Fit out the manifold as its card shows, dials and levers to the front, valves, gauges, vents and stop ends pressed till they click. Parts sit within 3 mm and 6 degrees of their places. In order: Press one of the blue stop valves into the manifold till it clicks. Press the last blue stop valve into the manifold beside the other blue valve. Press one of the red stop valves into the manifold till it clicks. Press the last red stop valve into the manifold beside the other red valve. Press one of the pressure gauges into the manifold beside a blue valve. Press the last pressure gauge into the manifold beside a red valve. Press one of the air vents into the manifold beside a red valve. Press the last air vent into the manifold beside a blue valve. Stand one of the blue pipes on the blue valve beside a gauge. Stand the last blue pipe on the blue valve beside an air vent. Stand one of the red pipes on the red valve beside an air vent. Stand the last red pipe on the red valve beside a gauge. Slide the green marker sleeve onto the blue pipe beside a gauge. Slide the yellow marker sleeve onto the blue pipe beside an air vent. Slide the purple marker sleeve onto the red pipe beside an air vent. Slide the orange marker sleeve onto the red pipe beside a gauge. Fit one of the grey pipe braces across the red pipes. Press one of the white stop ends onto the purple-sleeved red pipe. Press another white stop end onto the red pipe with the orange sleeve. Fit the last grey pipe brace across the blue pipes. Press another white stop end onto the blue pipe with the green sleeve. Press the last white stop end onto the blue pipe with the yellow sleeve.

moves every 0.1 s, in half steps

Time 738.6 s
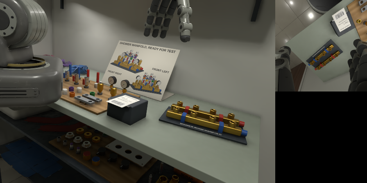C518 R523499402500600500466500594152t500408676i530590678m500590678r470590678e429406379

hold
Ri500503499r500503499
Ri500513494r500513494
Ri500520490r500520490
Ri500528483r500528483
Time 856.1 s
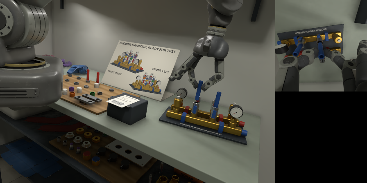C518 R564540425494600504416493554009t500483675i530603674m500515677r470599675e489430380

hold
hold
hold
hold
R500504502
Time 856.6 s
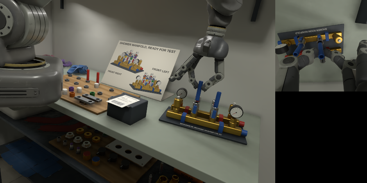C518 R564540425495600504416494554009t500483675i530603674m500515677r470599675e489430380

R500508502
R500512502
R500510500
R500510500
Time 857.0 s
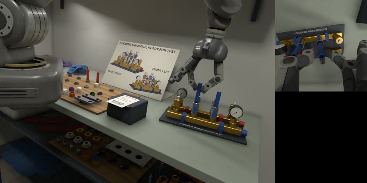C518 R564543426495600503416494554009t500483675i530603674m500515677r470599675e490430380

R500510500
R500510500
R500510500
R500512500
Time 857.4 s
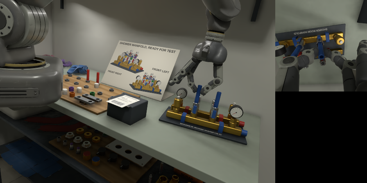C518 R564545426495600503416494554009t500483675i530603674m500515678r470599675e491431380

R500512500
R500510500
R500510500
hold
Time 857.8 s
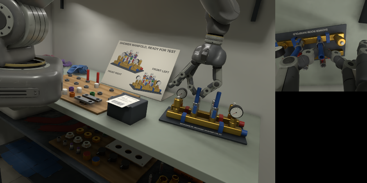C518 R564547426495600503416494554009t500483675i530603674m500515677r470599675e491432380

hold
Rt500509496i500505497m500486494
Rt500504499i500502499m500494498
Rt500499500i500499500m500501500
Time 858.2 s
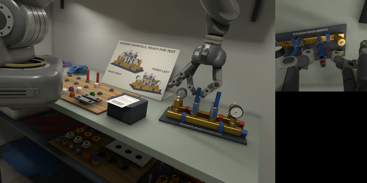C518 R564547426495600504416494554010t500482675i530605672m500516678r470599675e491432380

Rt500498500i500498501m500502500
Rt500496500m500503500
hold
Ri500503498m500502500r500503498
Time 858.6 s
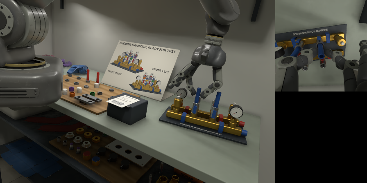C518 R564548426495600504416494554016t500479675i530603673m500518678r470599675e492432380

Ri500511493r500512492
R500498500t500497500i500514490m500504500r500519488
R500480500t500496500i500512491r500518487
R498458502i500506495r500514490
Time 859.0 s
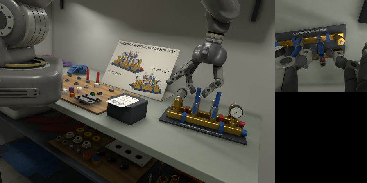C518 R564545426495600504416494555022t500476675i530613667m500522678r470618663e491431380

R482446513i500506495
R460446532t500497500m500503500r500507494
R441464551m500503500r500505496
R427484561r500504496
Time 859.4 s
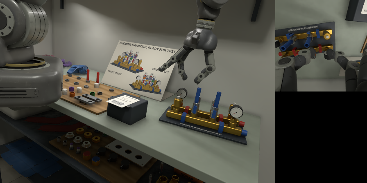C518 R554535434496600504416494554028t500473676i530614666m500525678r470623659e483425382

R420498566i500505496
R420504568
R420508566i500505496
R420510566i500505496
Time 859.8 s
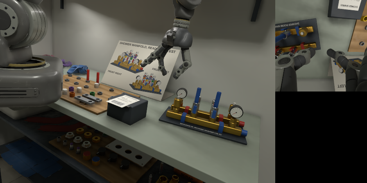C518 R536537449496600503416494555029t500473676i530617664m500525678r470624657e476421387

R420510566i500505496
R418510566i500505496
R421510564i500505495
R421510564500498500500
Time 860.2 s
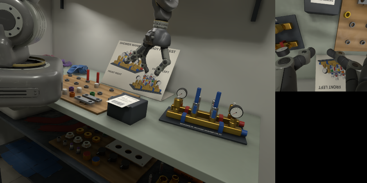C518 R518539463496600503416495555029t500473676i530621660m500525678r470625657e471419393

R420512566i500504496
R420512566500500500500i500503497
R422512566i500503497
R420512566
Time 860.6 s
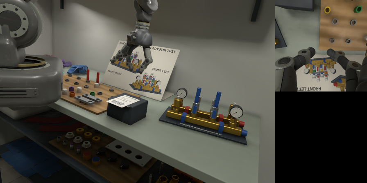C518 R501542478496600503416495554029t500473676i530619662m500525678r470625657e468419400

R421510564i500503497
R420510566i500503497
R420510566i500503497
R420512566i500503497
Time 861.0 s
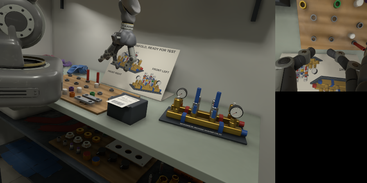C518 R483544493496600502416495554029t500473676i530617664m500525678r470625657e466421409

R422512566500500500500i500504497
R421514564
R421514564
R421516564i500505496
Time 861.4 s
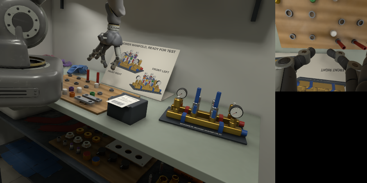C518 R467547506496600502416496555029t500473676i530620662m500525678r470625657e464426421

R425522563i500505496
R432526558i500504496
R448530542
R467530525i500503497
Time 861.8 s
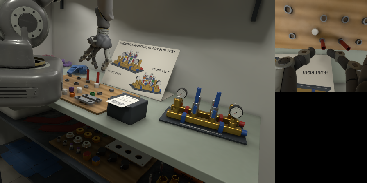C518 R452554519496600502416496555029t500473676i530621660m500525678r470625657e461432433

R486518512i500503497
hold
R500500498
hold
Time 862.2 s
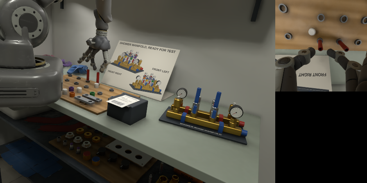C518 R451555520496600502416495554029t500473676i530621661m500525678r470625657e460434435

R500502500i500503497
R500514500500500498500
R502530500
R500536500i500503497
